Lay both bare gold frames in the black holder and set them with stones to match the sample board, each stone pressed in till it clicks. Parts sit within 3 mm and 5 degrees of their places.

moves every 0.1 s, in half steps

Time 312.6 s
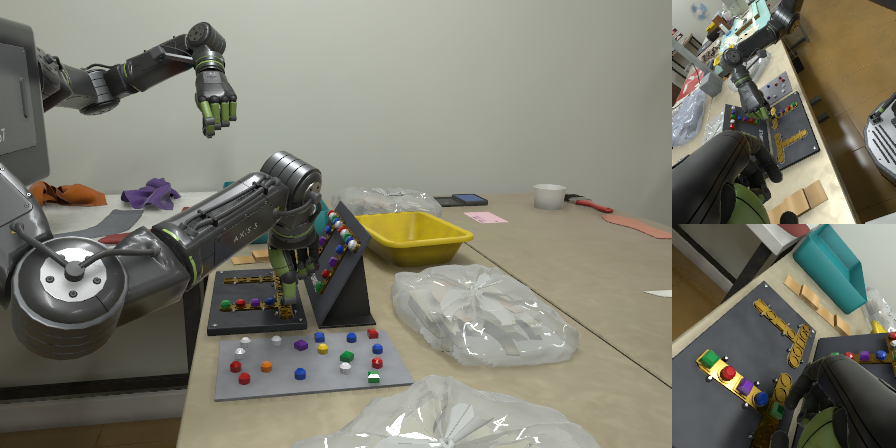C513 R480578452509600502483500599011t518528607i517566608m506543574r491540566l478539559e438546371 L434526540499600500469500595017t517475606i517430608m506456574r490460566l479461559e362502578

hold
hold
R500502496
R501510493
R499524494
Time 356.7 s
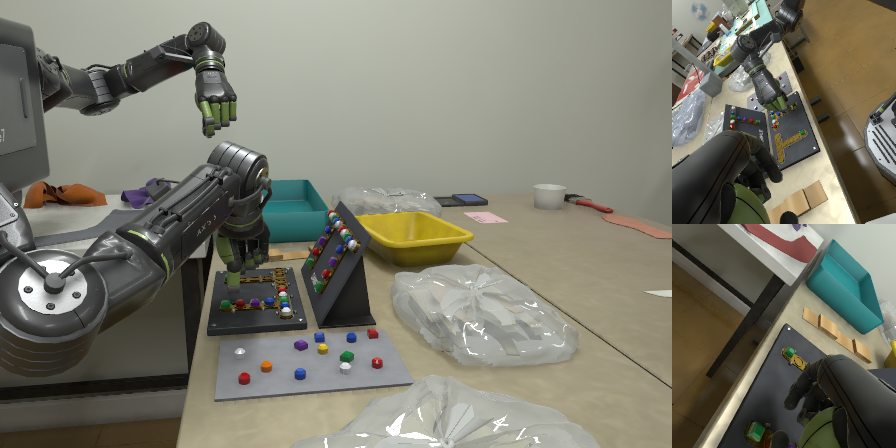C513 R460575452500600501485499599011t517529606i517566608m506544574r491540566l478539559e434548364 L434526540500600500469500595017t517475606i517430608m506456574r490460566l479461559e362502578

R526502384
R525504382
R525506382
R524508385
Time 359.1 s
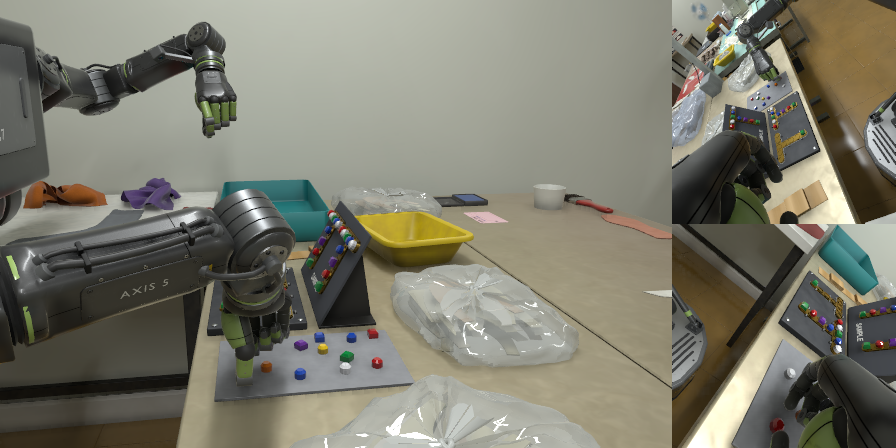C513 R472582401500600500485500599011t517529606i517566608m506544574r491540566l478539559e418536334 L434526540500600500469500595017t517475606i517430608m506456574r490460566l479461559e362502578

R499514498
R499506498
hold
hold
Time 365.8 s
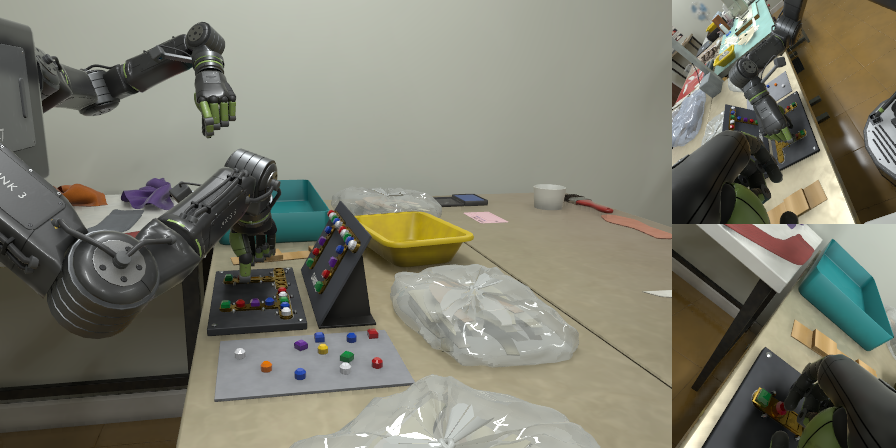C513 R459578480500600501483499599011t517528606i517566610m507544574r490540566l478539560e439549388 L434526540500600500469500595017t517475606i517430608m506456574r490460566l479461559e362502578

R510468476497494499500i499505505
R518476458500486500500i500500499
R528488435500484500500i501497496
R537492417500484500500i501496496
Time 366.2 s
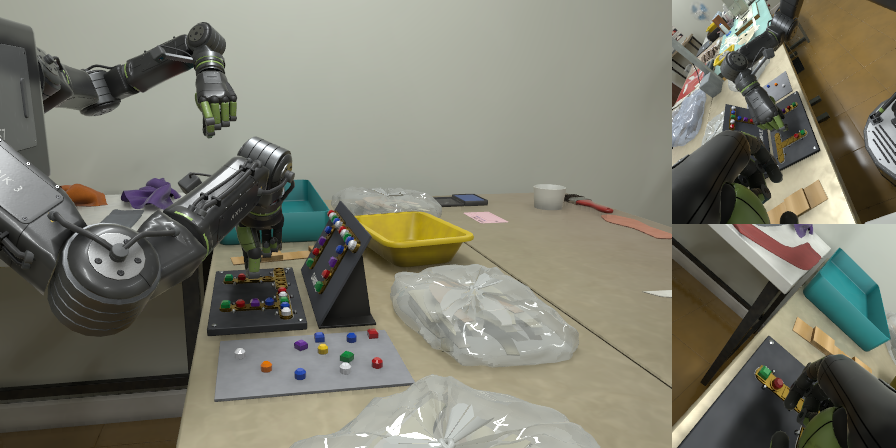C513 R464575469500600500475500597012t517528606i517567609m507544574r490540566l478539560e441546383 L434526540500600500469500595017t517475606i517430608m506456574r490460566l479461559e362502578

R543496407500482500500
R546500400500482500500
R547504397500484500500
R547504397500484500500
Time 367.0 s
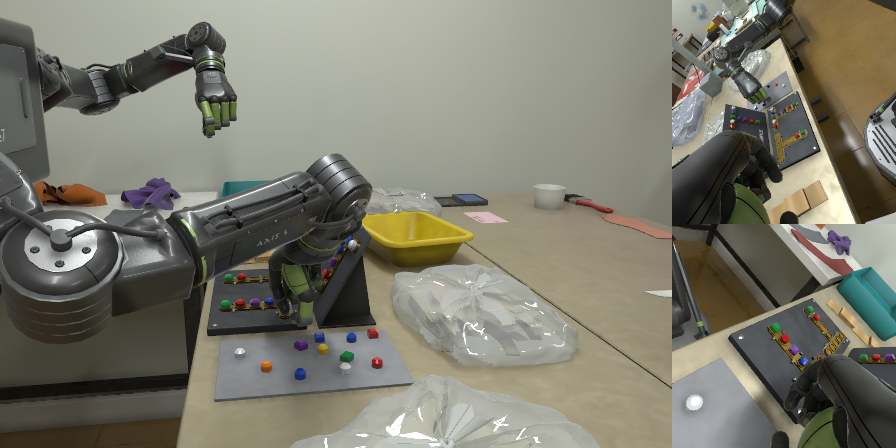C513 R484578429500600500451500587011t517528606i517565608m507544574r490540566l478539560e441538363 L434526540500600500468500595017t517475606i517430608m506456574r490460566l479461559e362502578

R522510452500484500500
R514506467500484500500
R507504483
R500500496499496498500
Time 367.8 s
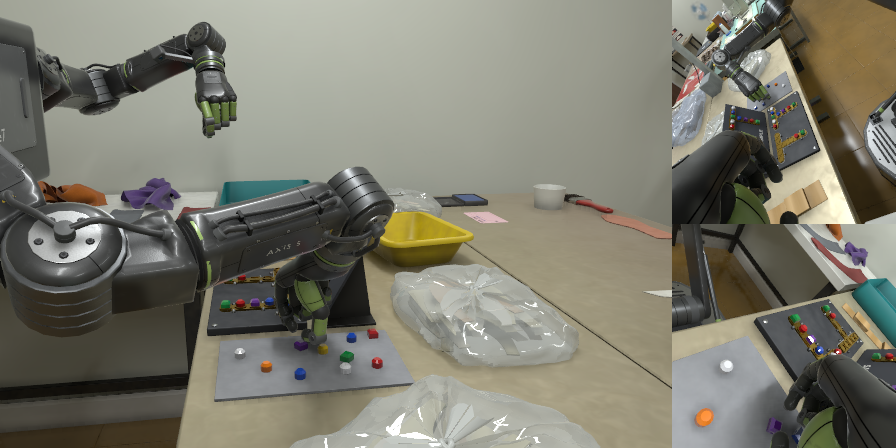C513 R487581423501600500443500582011t517528606i517565608m507544574r490540566l478539560e442537363 L434526540499600500468500595017t517475606i517430608m506456574r490460566l479461559e362502578

R499528498
R499514498
hold
R498500496
hold
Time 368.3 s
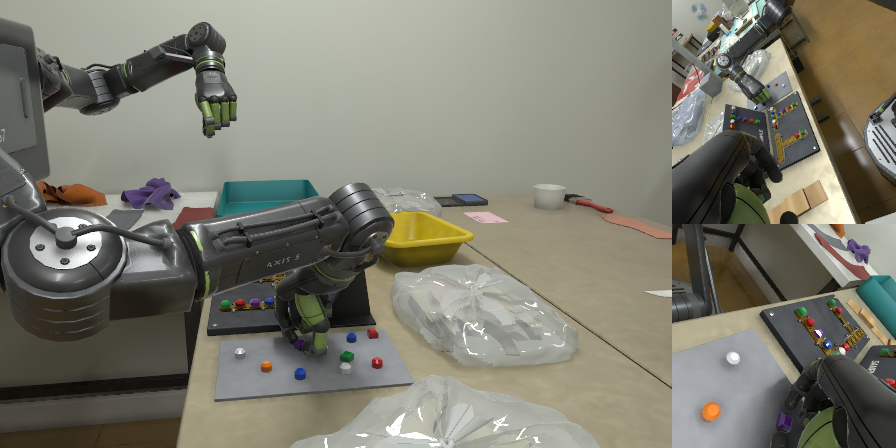C513 R487585423501600500443500582011t517528606i517565608m507544574r490540566l478539560e442538364 L434526540500600500469500595017t517475606i517430608m506456574r490460566l479461559e362502578

R499498498
Rt500504500i500495500
hold
Ri501495500
Rt500502500i501495500
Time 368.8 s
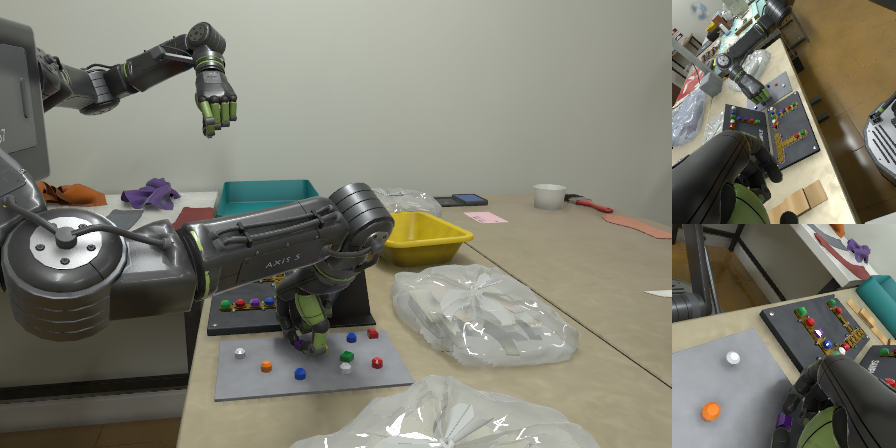C513 R487584423501600500443500582005t517532606i518561608m507544574r490540566l478539560e442538364 L434526540499600500468500595017t517475606i517430608m506456574r490460566l479461559e362502578

Rt500502500i501495500
Rt500503500i500495500
Rt500500499i500498499
Rm500500498r500500498l501500498
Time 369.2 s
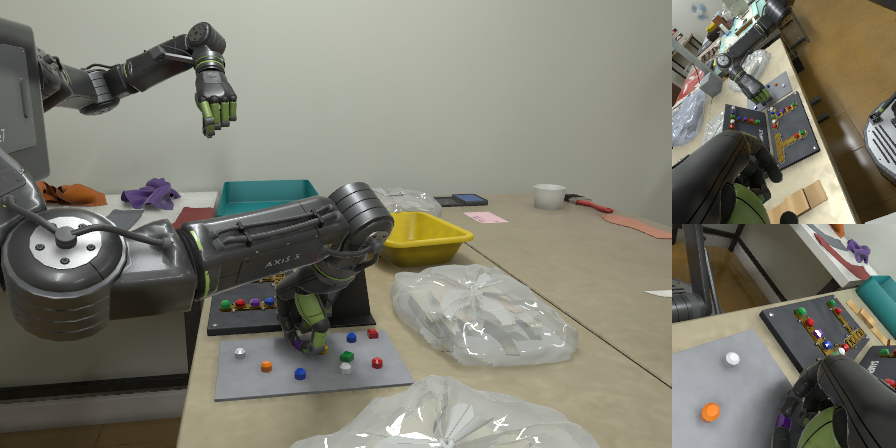C513 R487584423501600500443500582003t517532607i518557609m507544574r490540566l478539560e442538364 L434526540500600500469500595017t517475606i517430608m506456574r490460566l479461559e362502578

Rm500500497r500500497
Rt501503499i501497499m500500497l501500497
Rm500500497r500501498
hold
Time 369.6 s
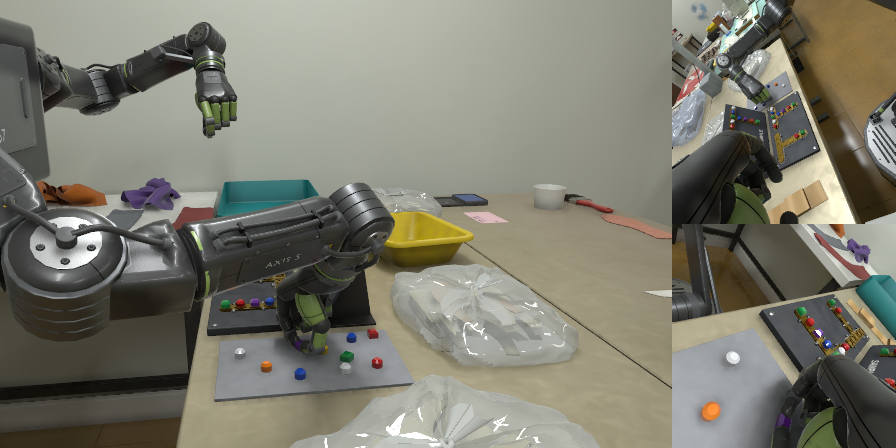C513 R487584423501600500443500582002t518533606i519557609m507544571r490540563l479539557e442538364 L434526540499600500469500595017t517475606i517430608m506456574r490460566l479461559e362502578

hold
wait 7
R499496498
R499484498
R496472502
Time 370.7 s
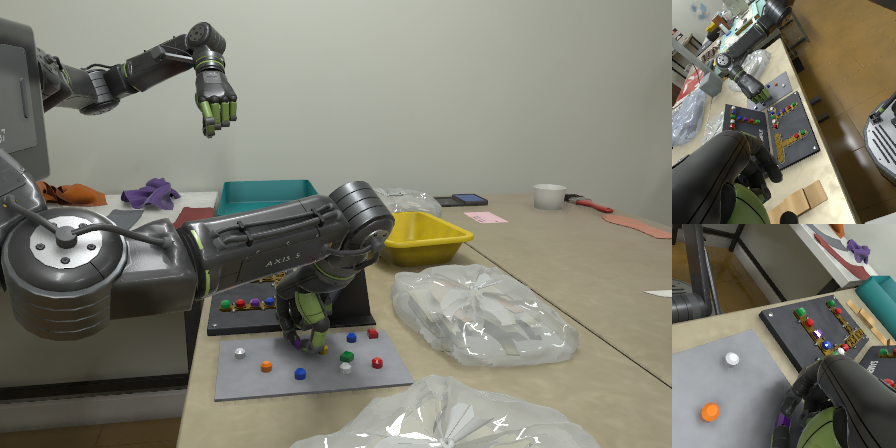C513 R487583423501600500443500582002t518533606i519557609m507544570r490541562l479539556e442538364 L434526540499600500469500595017t517475606i517430608m506456574r490460566l479461559e362502578

R491468516500506500500
R484472534500512500500
R475476559500514500500
R468478576501514502500
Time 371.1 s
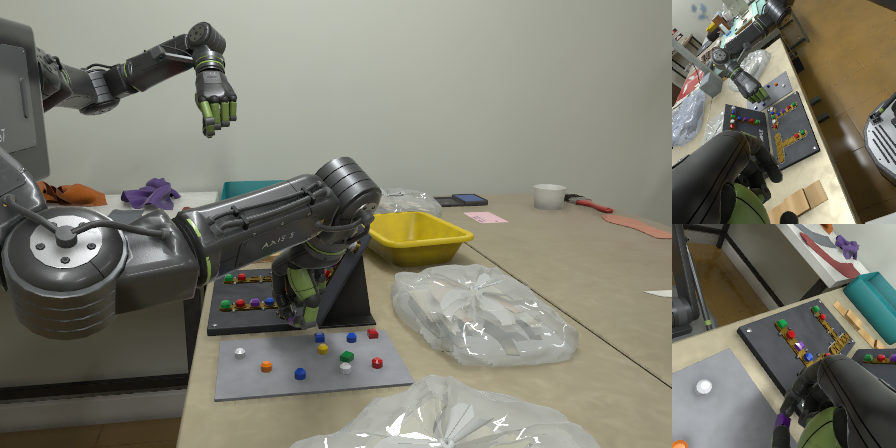C513 R484577431501600500449501586002t518533606i519557609m507544570r490541562l479539556e442538364 L434526540499600500469500595017t517475606i517430608m506456574r490460566l479461559e362502578

R466482584501514502500
R465486587500514500500
R463490588500514500500
R464494585502516499500e506510540
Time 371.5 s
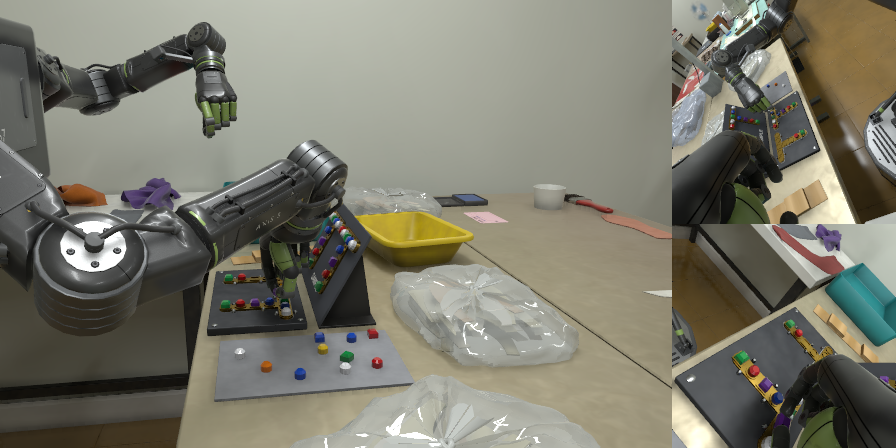C513 R476575450500600499459501591002t518533606i519557609m507544570r490541562l479539556e443541373 L434526540499600500468500595017t517475606i517430608m506456574r490460566l479461559e362502578

R464498585502516499500
R464500585502514499500
R465502587500514500500t499501500i500496498r500500499l500501499
R466508584500514500500
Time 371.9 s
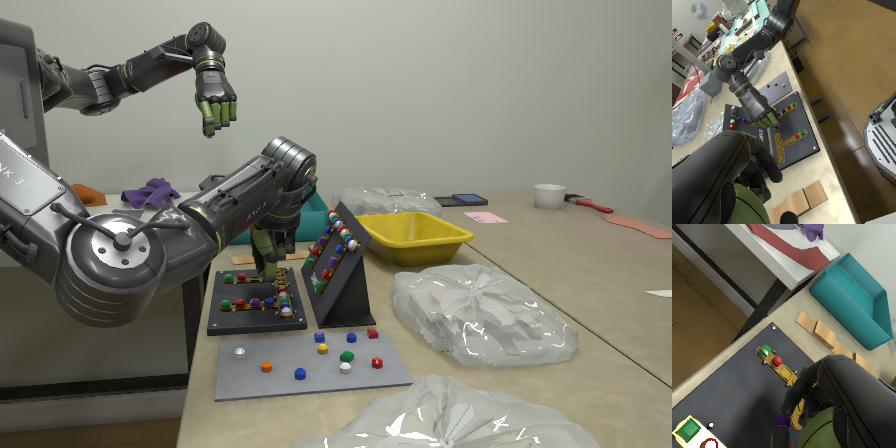C513 R469575469500600499469501595002t518533607i519557609m507544570r490541562l479540556e443544383 L434526540499600500469500595017t517475606i517430608m506456574r490460566l479461559e362502578

R469512573502514499500
R473514560502514499500
R482514542502516499500
R487514527502514499500
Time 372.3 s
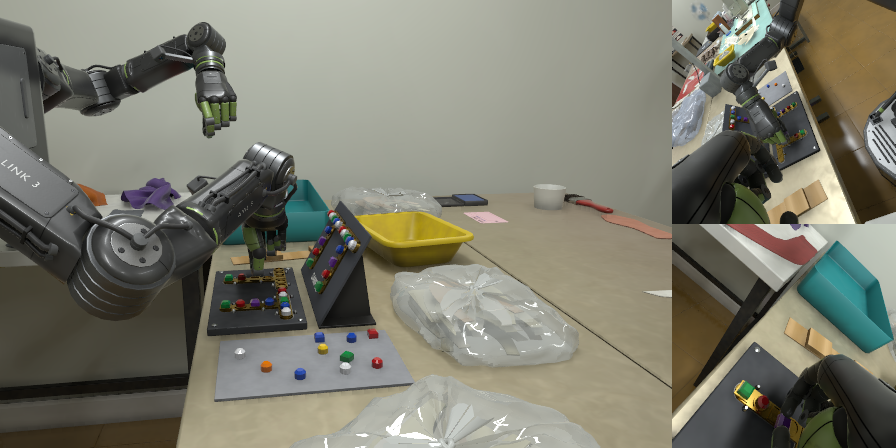C513 R463578483500600500480500598002t518533607i518557609m507544569r490541561l479540555e442546392 L434526540499600500469500595017t517475606i517430608m506456574r490460566l479461559e362503578

R493506513502508499500
hold
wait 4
R498498496
hold
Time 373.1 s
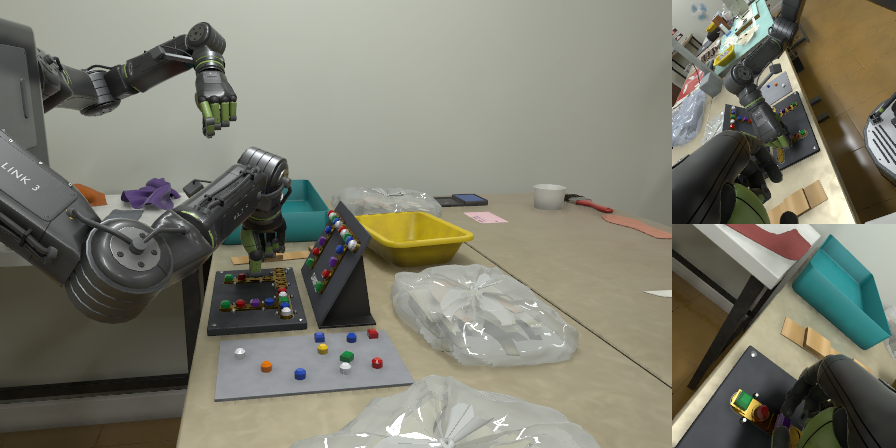C513 R463579484500600500483500599002t518533607i518557609m507544569r490541561l479540555e441547393 L434526540500600500469500595017t517475606i517430608m506456574r490460566l479461559e362503578

hold
hold
R500502500500504500500
R501506502500506500500
R498506501500506500500
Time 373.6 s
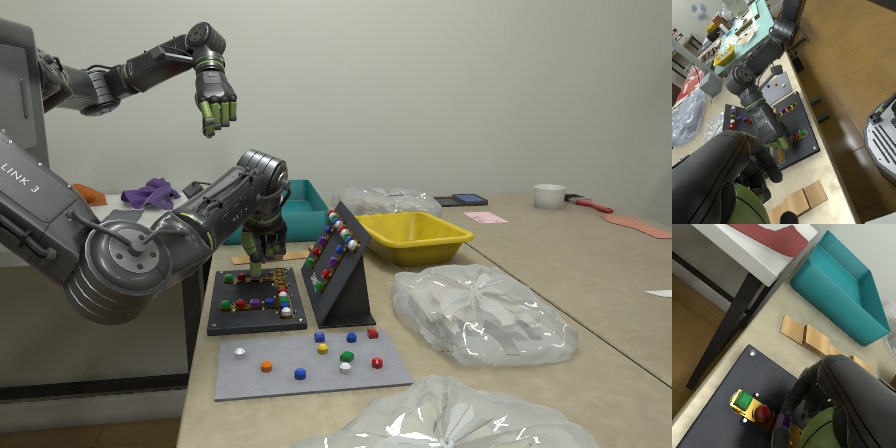C513 R463580485500600500486500599002t518533607i518557609m507544569r490541561l479540555e440548393 L434526540499600500469500595017t517475606i517430608m506456574r490460566l479461559e362503578

R497506499
R499504498500500500500
hold
hold
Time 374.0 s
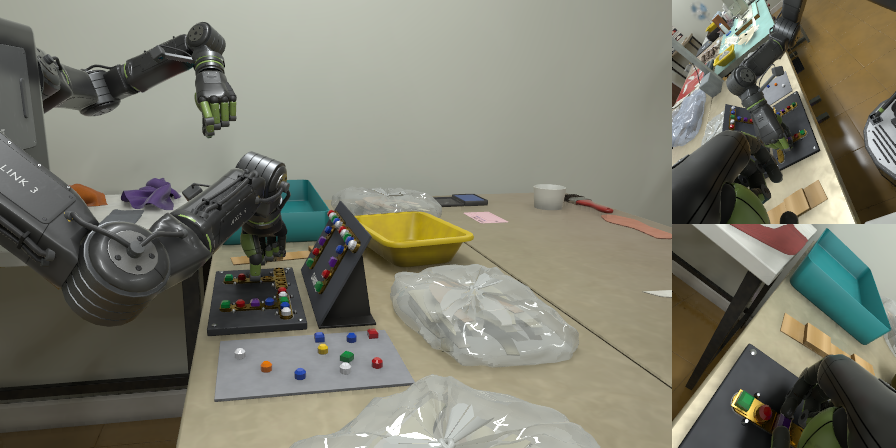C513 R463581485500600500487500599002t518533607i518557608m507544569r490541561l479540555e440548393 L434526540500600500469500595017t517475606i517430608m506456574r490460566l479461559e362503578

R498498496
R498496496
hold
R499496498
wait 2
Ri501497498
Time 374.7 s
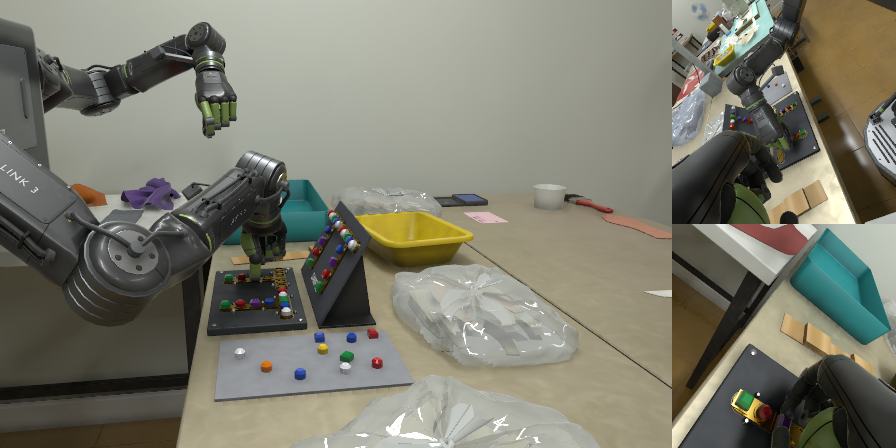C513 R463581485500600500487500599002t518533607i518557609m507544569r490541561l479540555e440548393 L434526540500600500469500595017t517475606i517430608m506456574r490460566l479461559e362503578

Rt500501500i500499500
R499498498t500499500i500501500
Rt500496501i499503500
Rt500494501i499505499
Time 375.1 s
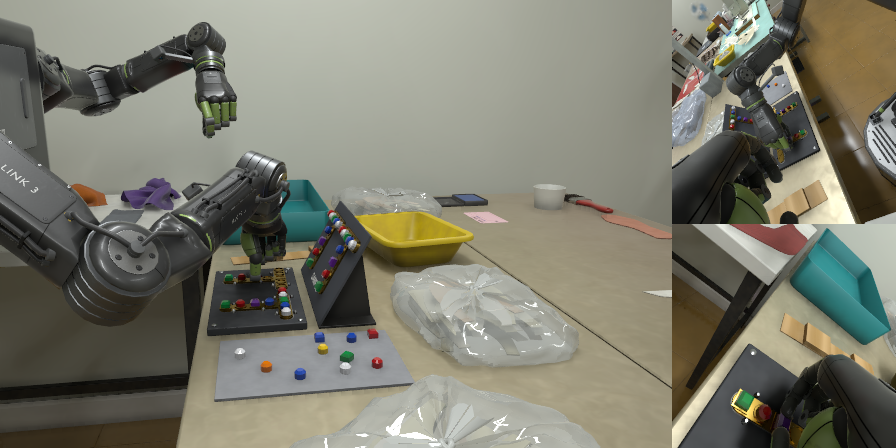C513 R463581485500600500487500599005t517531608i518559609m507544569r490541561l479540555e440548393 L434526540499600500469500595017t517475606i517430608m506456574r490460566l479461559e362503578

Rt500494500i499508499m500500502r500500502l500500502
Rt500499498i499506499
Ri500503500m500500504r500499503
R499496498t500502499r500500502l500500502
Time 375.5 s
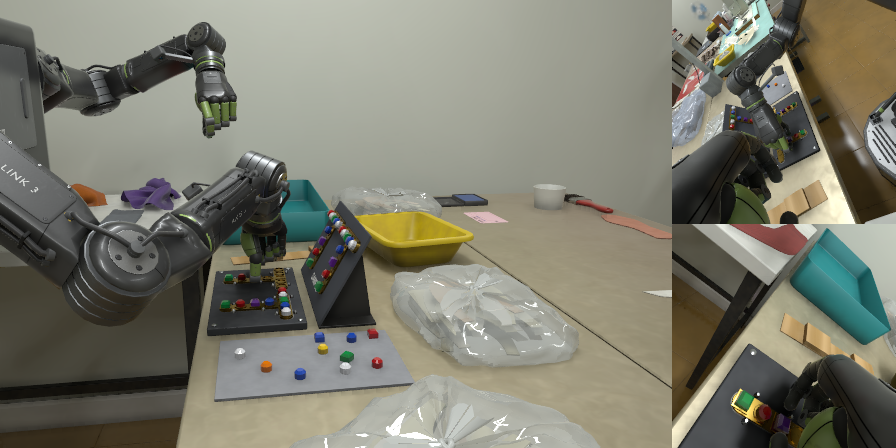C513 R463581485500600500487500599012t518527606i517566608m507544572r490541564l478540557e440548393 L434526540499600500469500595017t517475606i517430608m506456574r490460566l479461559e362503578

R499490498r500500502
R500482496
R505482484l500499501
R508490473
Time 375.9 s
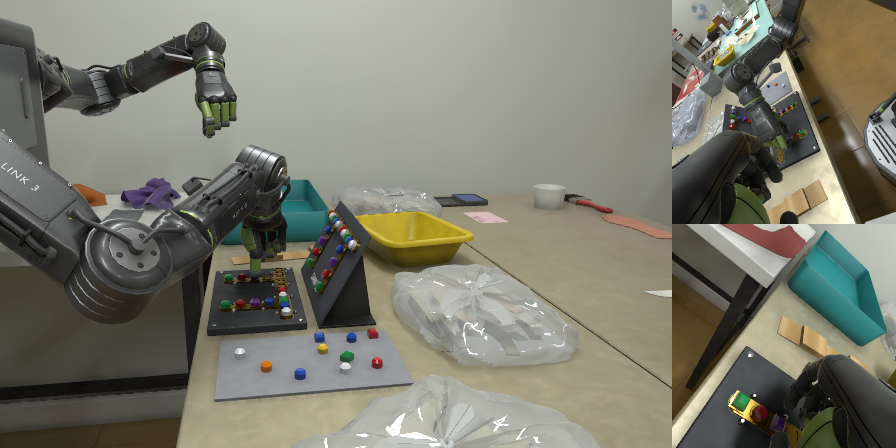C513 R463578484500600500487500599012t518528606i518566608m507544574r490541566l478540559e441547392 L434526540500600500469500595017t517475606i517430608m506456574r490460566l479461559e362503578

R507494478
Rl501500500
hold
hold
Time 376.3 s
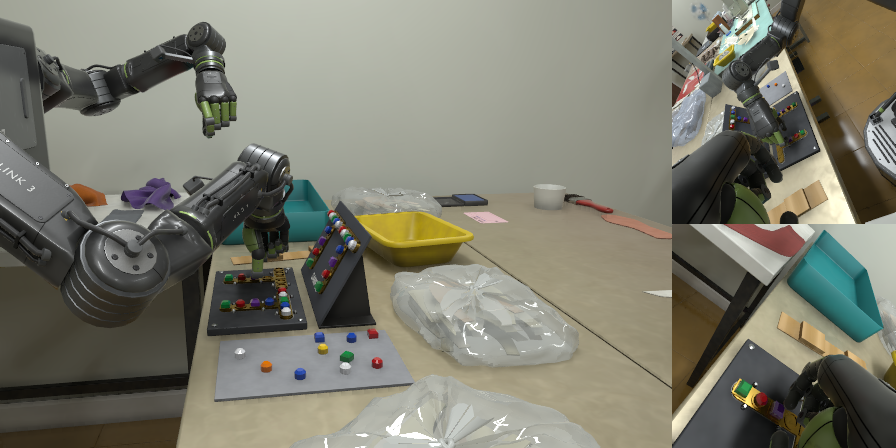C513 R464578481500600500487500599011t518528606i518566608m507544574r490541566l479539559e441547390 L434526540500600500469500595017t517475606i517430608m506456574r490460566l479461559e362503578

hold
R500504496
R502510495
R500524496
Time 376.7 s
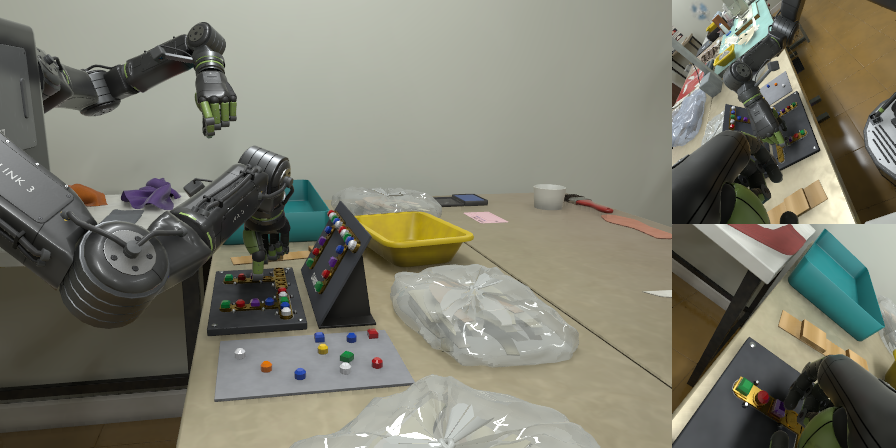C513 R465579481500600500487500599011t518528606i518566608m507544574r490541566l479539559e441547390 L434526540499600500468500595017t517475606i517430608m506456574r490460566l479461559e362503578

R498534496
R499532494
Ri499502504
R499526489i499503506
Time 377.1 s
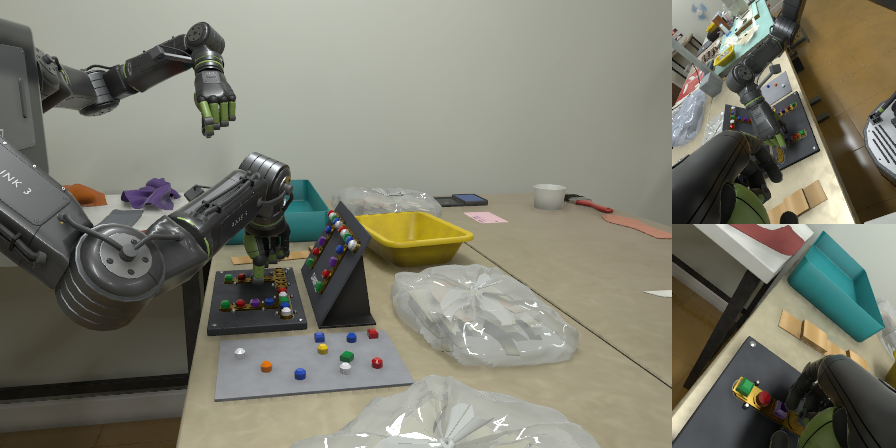C513 R464580482500600502487498599010t518528606i518563603m507544574r490541566l479539559e440548390 L433526540500600500468500595017t517475606i517430608m506456574r490460566l479461559e362503578

Ri498503506
R499520489i498504507
R499494489i498505508
R500470487i498505508
R505468472i498504505
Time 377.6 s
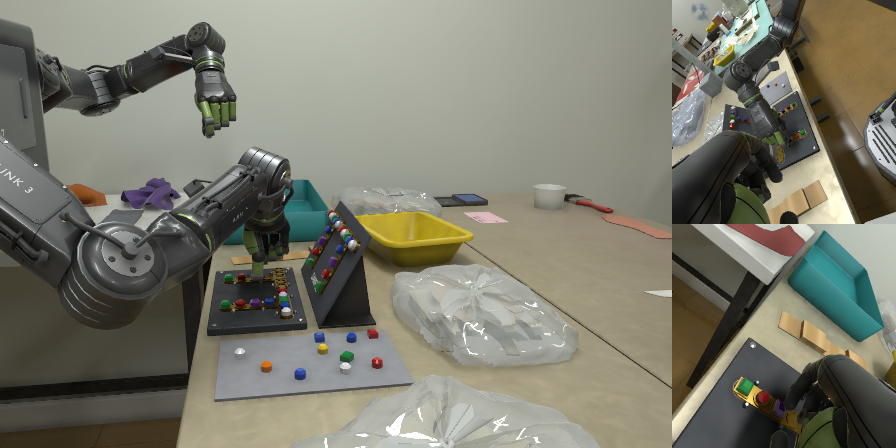C513 R464578480500600500487500599012t518528606i517567611m507544574r490541566l479539559e441547389 L434526540500600500469500595017t517475606i517430608m506456574r490460566l479461559e362503578

R513476452i500500499
R521488425i501498497
R525492407i501497496
R529496394500498500500
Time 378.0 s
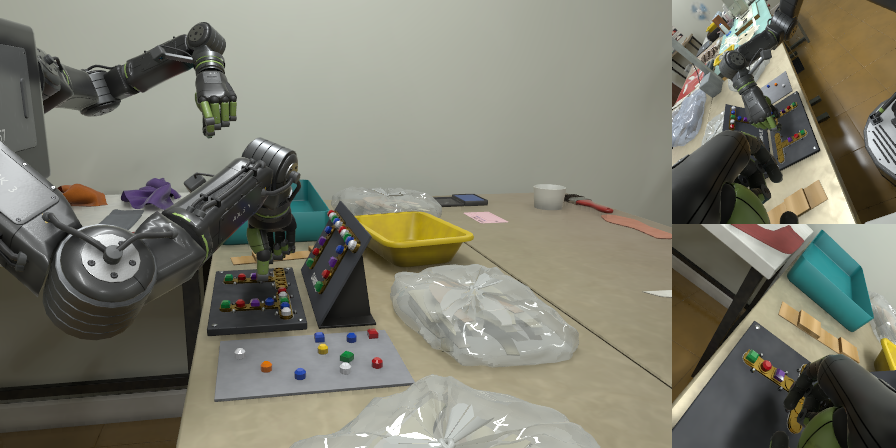C513 R469575466500600500487500599012t518528606i517566609m507544574r490541566l479539559e441546378 L434526540500600500469500595017t517475606i517430608m506456574r490460566l479461559e362503578

R532498387
R535500384
R533502384
R533504384
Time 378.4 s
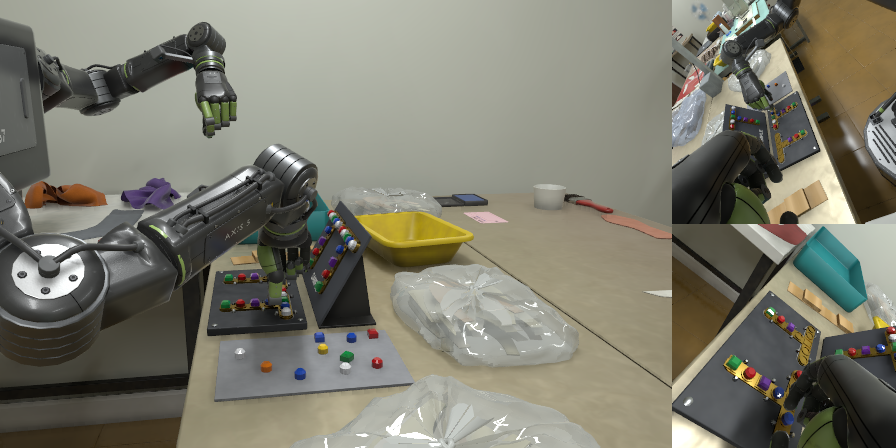C513 R476575441500600500486500599011t518528606i518565608m507544574r490541566l479539559e437543361 L434526540500600500468500595017t517475606i517430608m506456574r490460566l479461559e362502578

R533506384
R533508384
R532508390
R527510406
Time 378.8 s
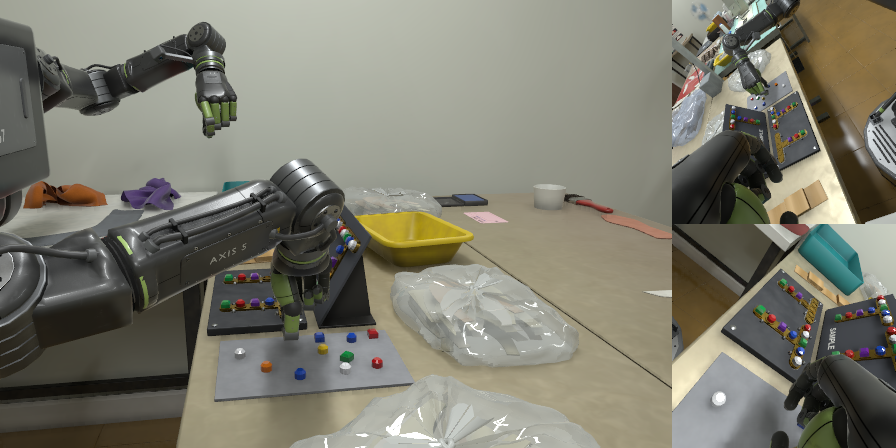C513 R484577417500600500486500599011t518528606i518565608m507544574r490541566l479539559e432539349 L434526540499600500468500595017t517475606i517430608m506456574r490460566l479461559e362502578

R520510423
R515508444499498498500
R510506463
R504502482
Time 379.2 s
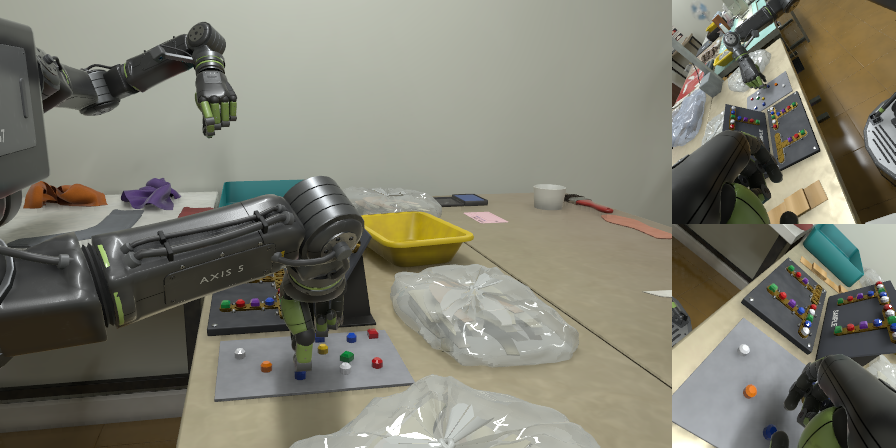C513 R488579405501600500485500599011t518528606i518565608m507544574r490541566l479539559e430537345 L434526540499600500468500595017t517475606i517430608m506456574r490460566l479461559e362502578

hold
hold
hold
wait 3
R498498501
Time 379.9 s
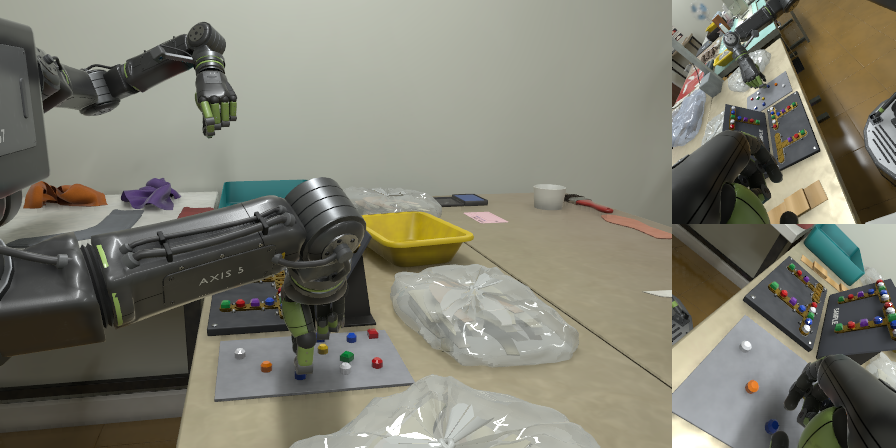C513 R488579404501600500485500599011t518528606i518565608m507544574r490541566l479539559e430537344 L434526540499600500469500595017t517475606i517430608m506456574r490460566l479461559e362502578

hold
hold
hold
R498514496
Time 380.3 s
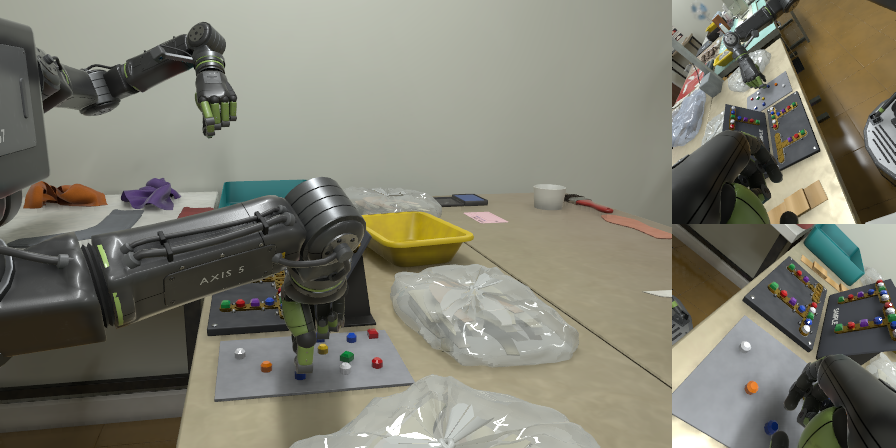C513 R488579404501600500485500599011t518528606i518565608m507544574r490541566l479539559e430537345 L434526540499600500469500595017t517475606i517430608m506456574r490460566l479461559e362502578

R497528495
R496526497
R497516499
hold
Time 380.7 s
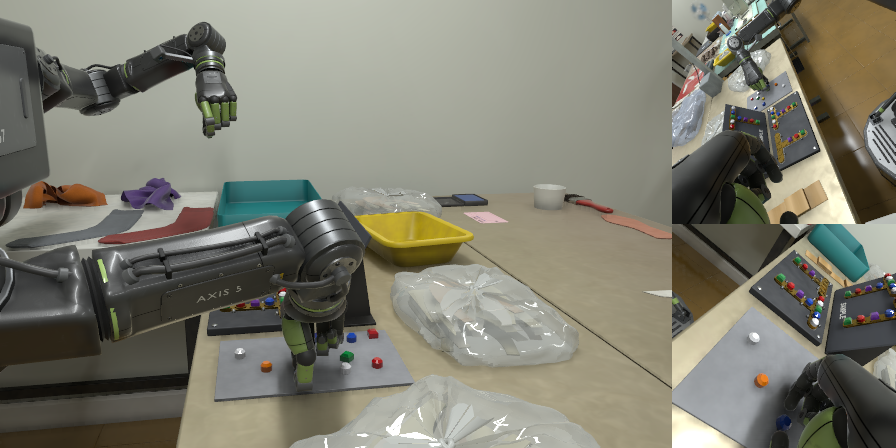C513 R488585404500600500485500599011t518528606i518565608m507544574r490541566l479539559e429539345 L434526540499600500469500595017t517475606i517430608m506456574r490460566l479461559e362502578

hold
hold
Rt500504500i501495500
hold
Ri500495500
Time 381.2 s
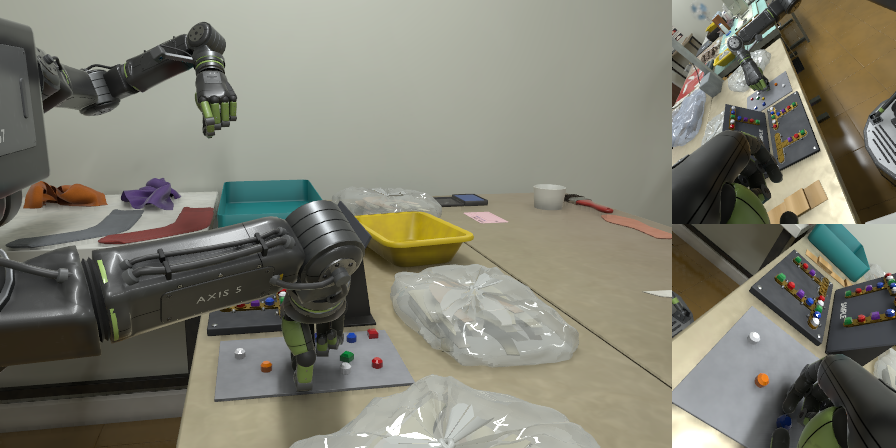C513 R488585404501600500485500599006t518531606i518561608m507544574r490541566l479539559e429539345 L434526540499600500469500595017t517475606i517430608m506456574r490460566l479461559e362502578

Rt500502500i500495500
Rt500502500i500495500
Rt500503500i500498500
Rt500500499i500499499
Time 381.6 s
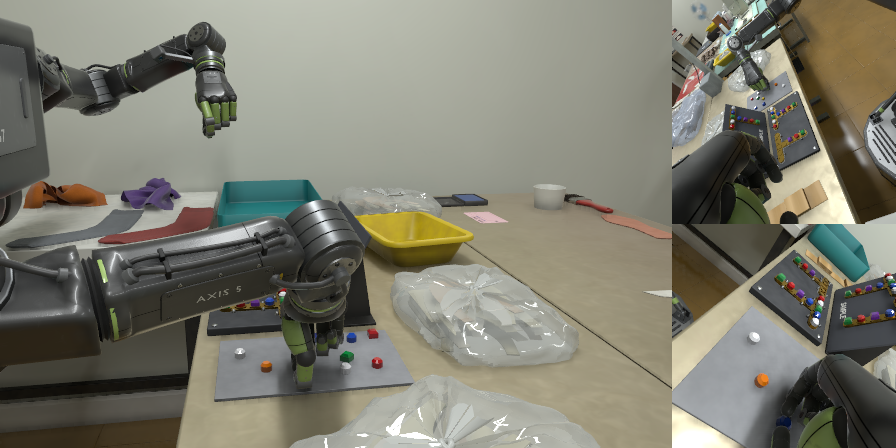C513 R488584404501600500485500599003t517533607i518558608m507544574r490541566l479539559e429539345 L434526540499600500469500595017t517475606i517430608m506456574r490460566l479461559e362502578

Rm500500498r500500498l500500498
Rt500501499i500497499m500500497r500500497
Rl500500497
R499490498m500500498r500500498
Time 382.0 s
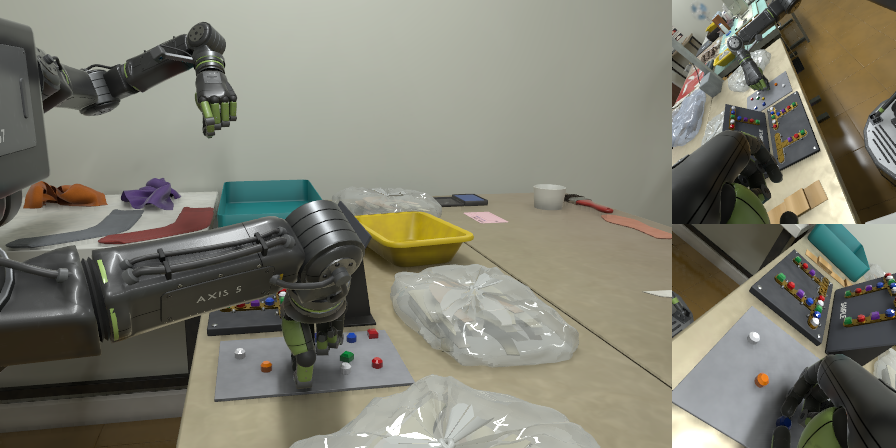C513 R488584404501600500485500599003t518533606i518558608m507544571r490540563l479539557e429539345 L434526540499600500469500595017t517475606i517430608m506456574r490460566l479461559e362502578

R499476498m500500498
R496470509
R489472531
R483474557
